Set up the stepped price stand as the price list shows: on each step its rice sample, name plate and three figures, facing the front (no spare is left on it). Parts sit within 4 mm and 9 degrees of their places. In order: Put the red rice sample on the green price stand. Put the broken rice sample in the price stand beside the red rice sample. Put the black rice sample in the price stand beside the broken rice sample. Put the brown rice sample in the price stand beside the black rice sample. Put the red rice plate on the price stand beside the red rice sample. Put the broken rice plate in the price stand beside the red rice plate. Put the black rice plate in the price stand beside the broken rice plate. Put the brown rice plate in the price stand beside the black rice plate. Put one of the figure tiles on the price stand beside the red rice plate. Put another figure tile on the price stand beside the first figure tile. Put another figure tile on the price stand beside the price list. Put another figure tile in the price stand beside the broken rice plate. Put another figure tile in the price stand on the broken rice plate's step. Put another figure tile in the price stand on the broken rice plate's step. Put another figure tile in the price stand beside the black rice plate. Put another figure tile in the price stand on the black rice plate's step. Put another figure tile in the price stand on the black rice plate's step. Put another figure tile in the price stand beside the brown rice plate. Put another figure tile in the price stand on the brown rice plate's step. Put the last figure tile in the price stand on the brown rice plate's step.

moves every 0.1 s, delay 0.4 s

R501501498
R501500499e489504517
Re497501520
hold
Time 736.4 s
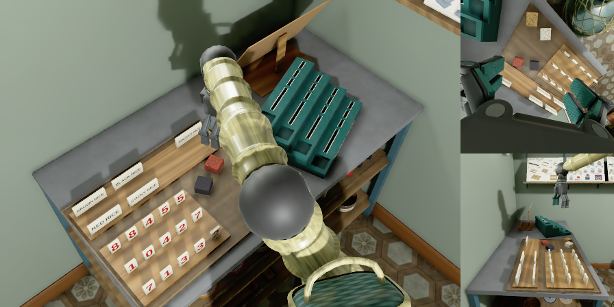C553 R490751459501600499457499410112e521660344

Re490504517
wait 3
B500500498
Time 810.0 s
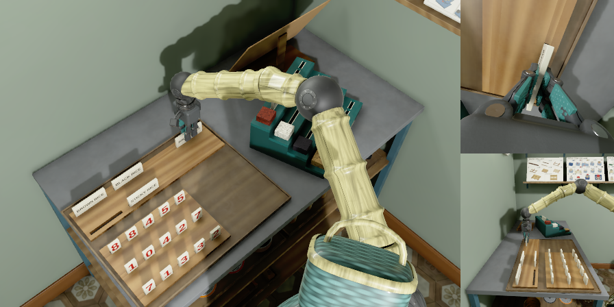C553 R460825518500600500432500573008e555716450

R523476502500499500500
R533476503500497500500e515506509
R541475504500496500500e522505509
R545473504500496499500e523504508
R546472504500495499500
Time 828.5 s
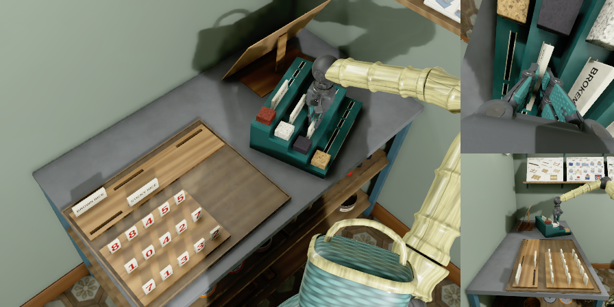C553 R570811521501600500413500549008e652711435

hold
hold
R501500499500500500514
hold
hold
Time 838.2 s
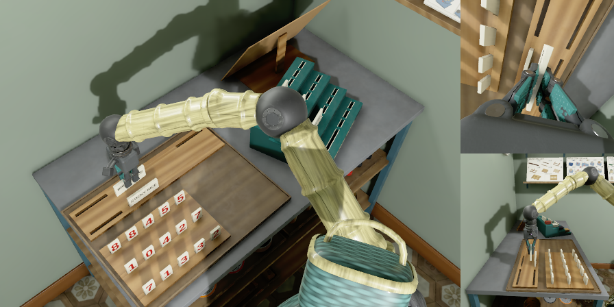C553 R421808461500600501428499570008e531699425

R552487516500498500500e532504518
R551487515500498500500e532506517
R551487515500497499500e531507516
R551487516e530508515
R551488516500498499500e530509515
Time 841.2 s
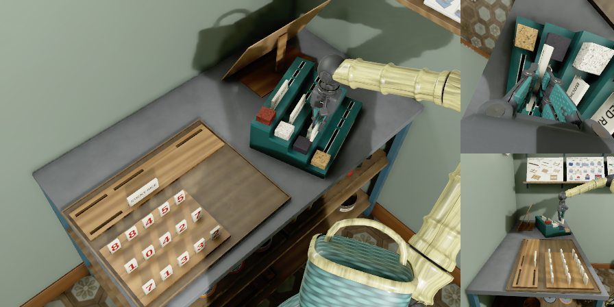C553 R572800509499600500413500550008e662708425

R514519503
R508516500
R504512499
R503508498
hold
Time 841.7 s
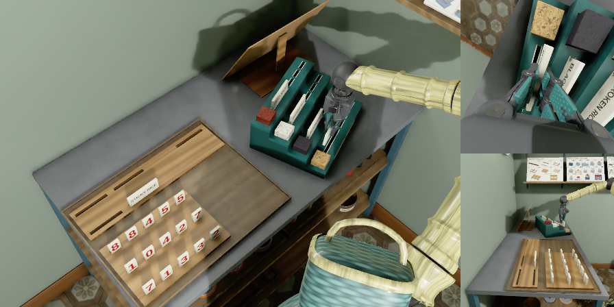C553 R584811512499600500413500548008e668715426

R501500498
hold
hold
hold
hold
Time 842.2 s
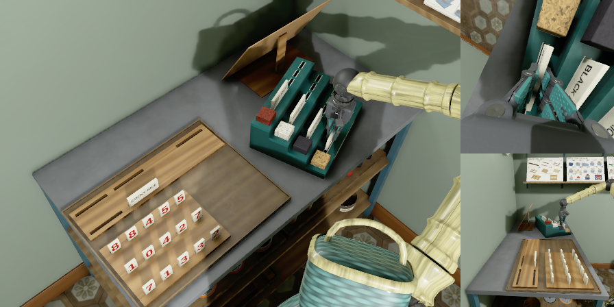C553 R585816513500600500413500548008e668716426

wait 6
R502501499500501499500
R503503499
R502504498
R502504498
R501503498
R501503499
R501503499e481504519
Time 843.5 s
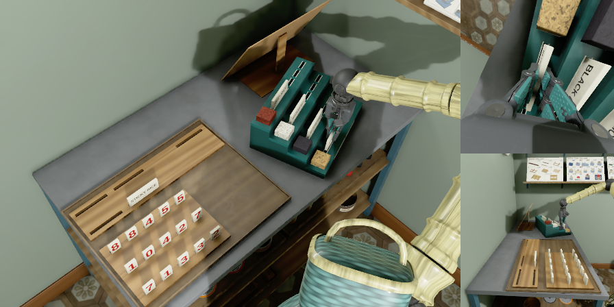C553 R585817513501600500413501549008e667716427

R502503498e482504518
R502504498e481503518
R502505498e480503518
R501504498e480502518
R501503499e480502518
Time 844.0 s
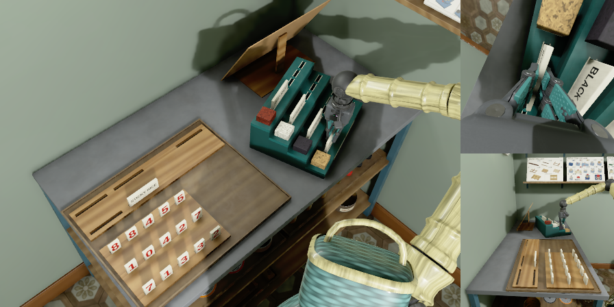C553 R585819513501600500413501549008e667717428

hold
R502500498
hold
hold
R501499499500500499514
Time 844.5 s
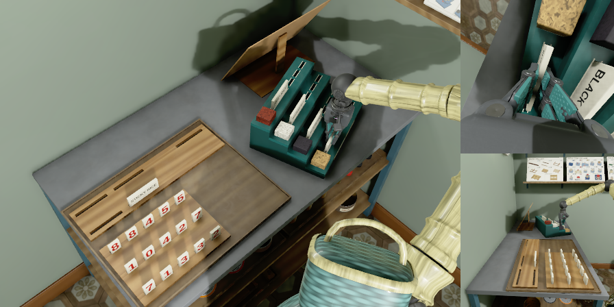C553 R585822513501600500413501549008e667718429

hold
hold
hold
hold
hold
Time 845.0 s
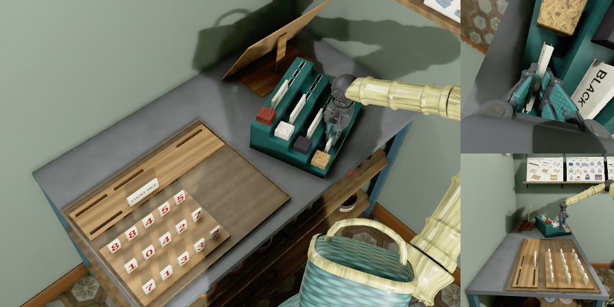C553 R585822513501600500413501549020e667717429

R501493498
R501485498
R500474496e484494509
R497467493e484491507
R489468487500501500500e479486507
R481473480499502500500e474483508
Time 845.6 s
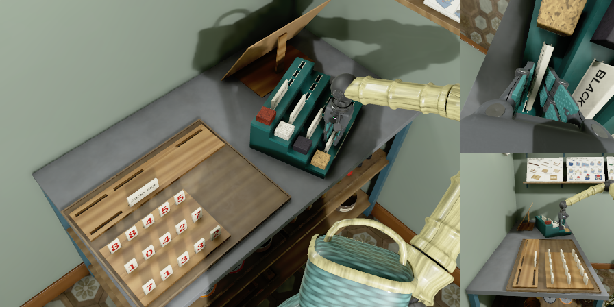C553 R585820513501600500413501549022e667716428

R474481474499502500500e470483511
R471487472500502500500e469483512
R473493472500503500500e468485513
R474497473e468487515
R470501470500503501500e465487516
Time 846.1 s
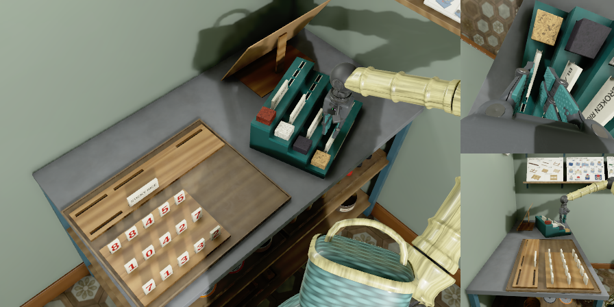C553 R578805506501600499414501551022e665709423

R465503466500503501500e461485516
R461503463500503500500e456485517
R460503461499504500500e454485518
R461505461499504501500e453486518
R461504462500503501500e451486516
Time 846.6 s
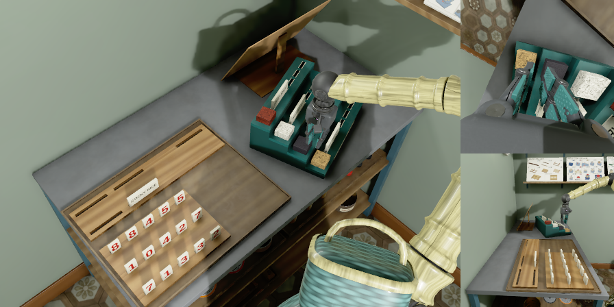C553 R562804491501600500416501555022e656700422

R460504462500503501500e449488516
R459504462500504501500e447489516
R460504462499504501500e446490515
R460504462499503501500e445491513
R460504462500503501500e444493512
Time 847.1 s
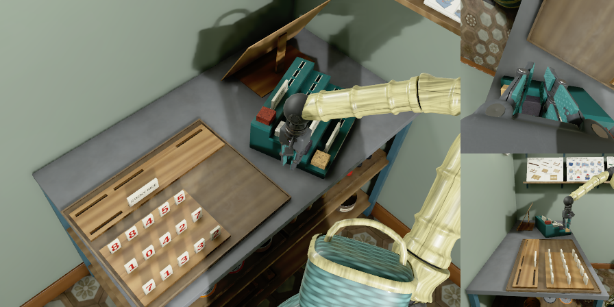C553 R540806471501600500420501560022e638689423

R460504462500503501500e444495511
R461504463499503501500e446497510
R463504465499503501500e447499510
R465503468500503501500e450501509
R467503470500503501500e452502508
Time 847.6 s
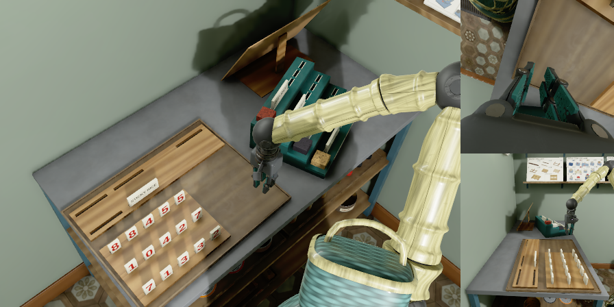C553 R518808451501600500424501565022e615679422

R469503471500503501500e455504508
R471503473500502501500
R473502475499502501500
R475502477499502501500
R477502479500502502500e467510509
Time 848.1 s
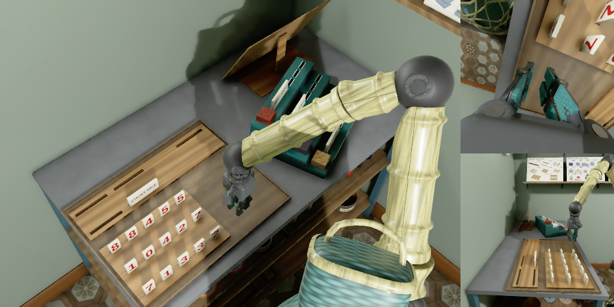C553 R499810434501600500428501569022e593674418

R480502481500502501500e470511510
R482501482e472511510
R484502484500501501500e474511510
R486502486500501501500e476511511
R488501488e478512512
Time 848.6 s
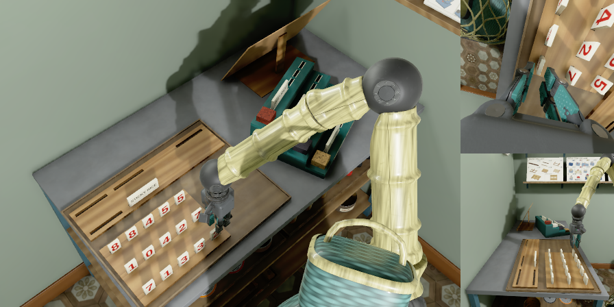C553 R485811422500600500431500572022e577671413

R490502490500501500500e481513513
R492503492e483513514
R496504495e486513515
R499504497e488513516
Re490513517
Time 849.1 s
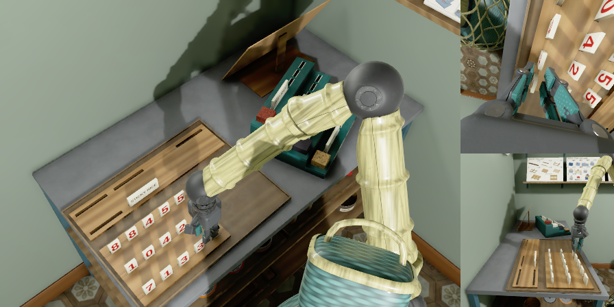C553 R478812415500600500432500573022e569671410

hold
hold
hold
hold
hold
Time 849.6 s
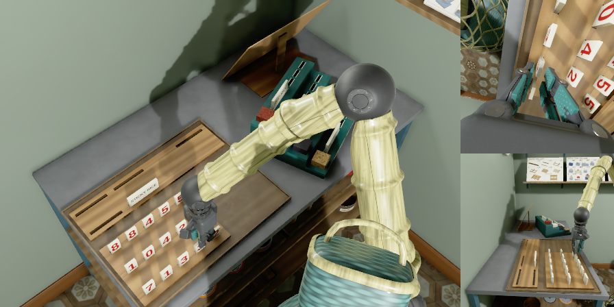C553 R476814413500600500432500574022e567671410

R499501499
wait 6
R500506499
R499512499
R499519499
R500523499501500499500
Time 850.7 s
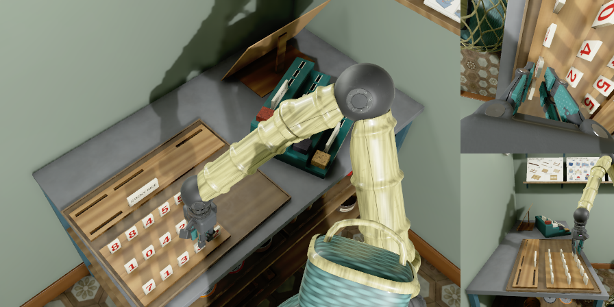C553 R476814413500600500432500574022e566672410

R500520499e478519518
R500513499e485519520
R501507499e490516518
Re492513517
hold
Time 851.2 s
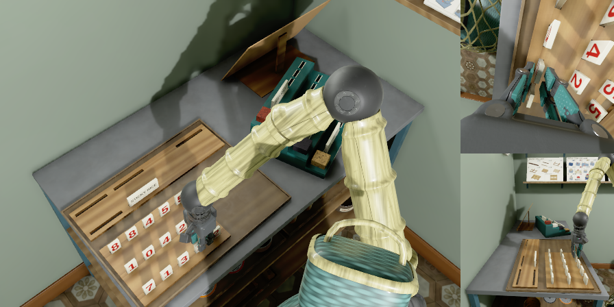C553 R475823413501600500433500574022e558674411

R499500498500500500478
hold
R500500499
hold
hold
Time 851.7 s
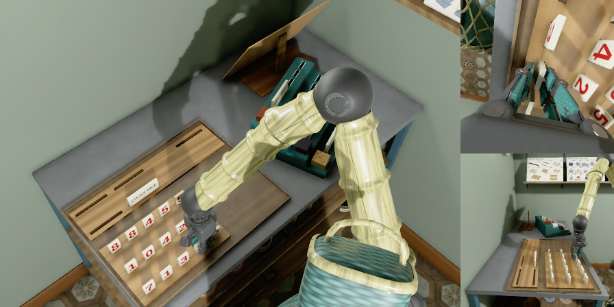C553 R475825413501600501433500574022e557675411

hold
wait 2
R500493499
R500485499
R502475501
R504468506e522505516
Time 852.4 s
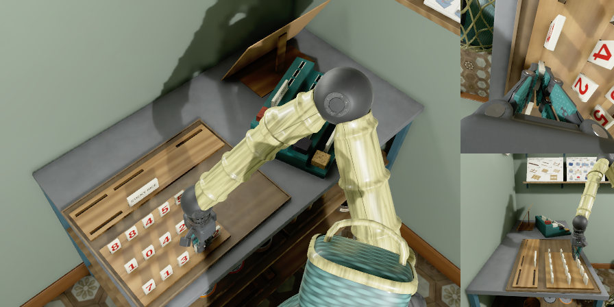C553 R475825413501600500433500574008e557675411

R509466516500499500500e529508522
R515471526500498500500e530511526
R519478537500498500500e530515530
R523484544500497500500e529519533
R525488547500497500500e527521533
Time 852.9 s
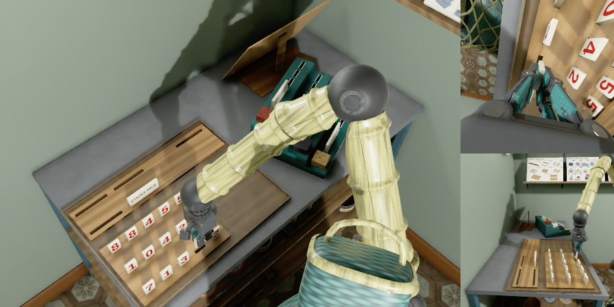C553 R476813416501600501432500574008e570671411

R525488548501497500500e524521531
R525487547501497499500e521521529
R525488547501497499500e518522527
R525488547501497500500e516522525
R526488548501497500500e514522525
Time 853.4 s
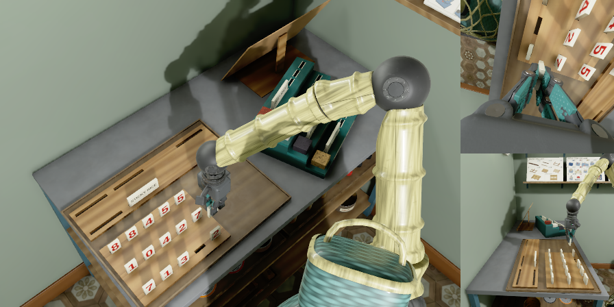C553 R488802438500600500429500570008e593676420

R525487547501497499500e511522524
R525488547501497499500e507523524
R524488547501496499500e504522523
R525487548501497500500e502522522
R525487548500497500500e499522522
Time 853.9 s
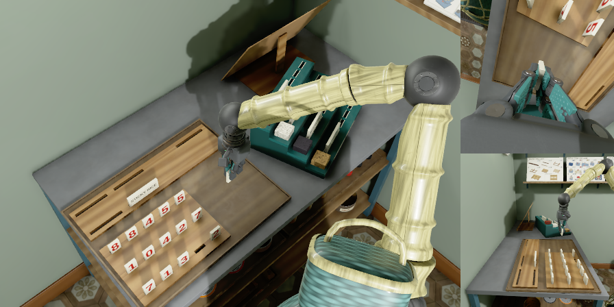C553 R500796462499600500425500566008e607681426

R525487547500497500500e496521522
R525487547501497499500e493521523
R525487547501497499500e490521523
R525488547501497500500e487521523
R525489548501497500500e484521524
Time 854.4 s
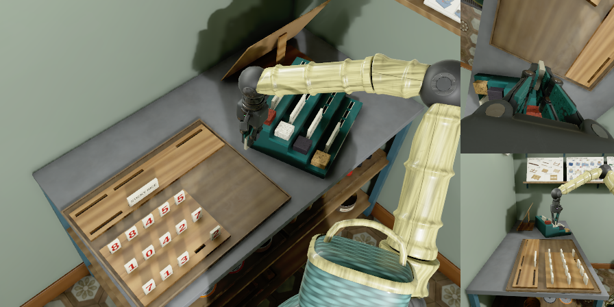C553 R515788490499600499421500561008e621691432

R525491548501497499500e480522525
R525494548501497499500e477523526
R525496548501497500500e475525527
R526497548502497500500e473526528
R525498548502497499500e469527528
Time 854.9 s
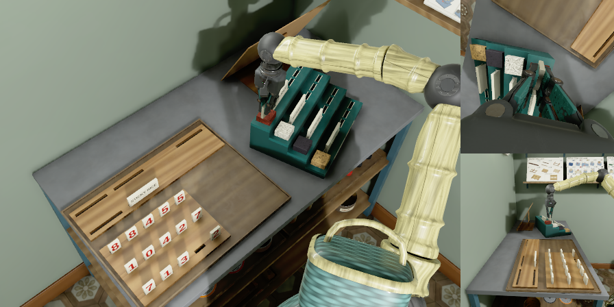C553 R529781517499600499417500556008e625698438

R523498545501497499500e466528529
R521500541501497500500
R520503536501497500500
R515509528
R510516519
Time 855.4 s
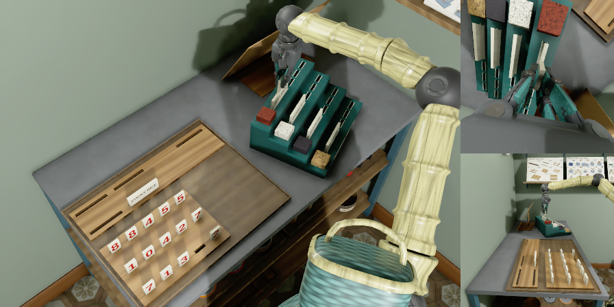C553 R543779543500600499414500551008e623708446

R505519510
R503518503
R501513500
R500508499
R500504498
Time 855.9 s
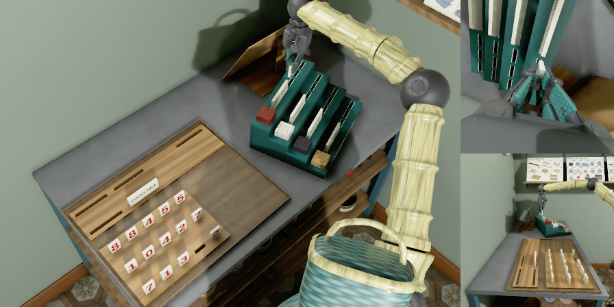C553 R551784559499600499413500549008e618715452

hold
hold
hold
hold
hold
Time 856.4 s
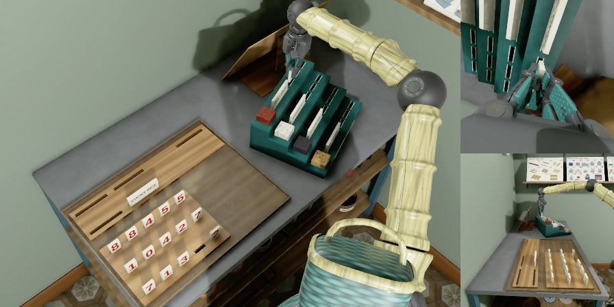C553 R551790560500600500413500548008e618716453

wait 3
R501501498501500498500
R500504498
R500505497501500498500e475518515
R501505498500500499500
R502504498
R501502499
R501502498
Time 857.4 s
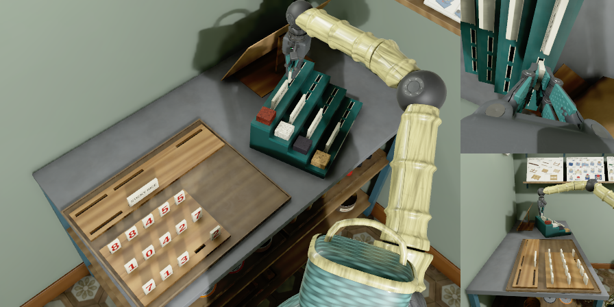C553 R551791560501600500412501548008e618716453

R501503498
R501505498
R501505499
R501504499
R501503498
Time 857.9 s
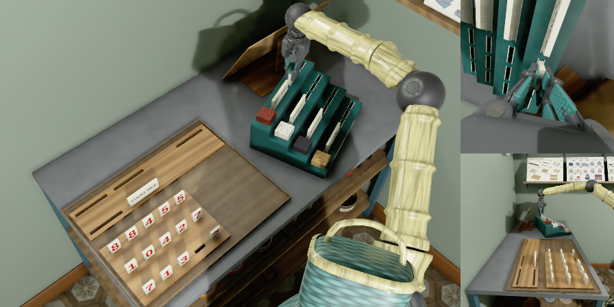C553 R551793560502600500412501548008e618717453

R501502498
hold
hold
R501500498500500500514
hold
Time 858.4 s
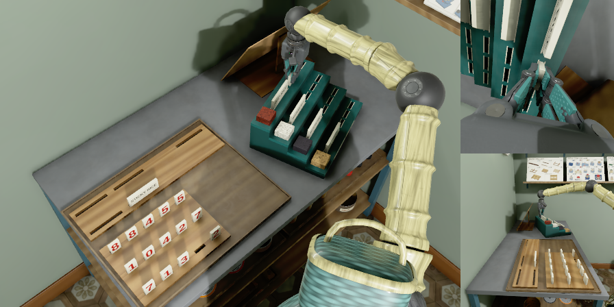C553 R551796560502600500412501548008e618718454

hold
R501499499
hold
hold
hold
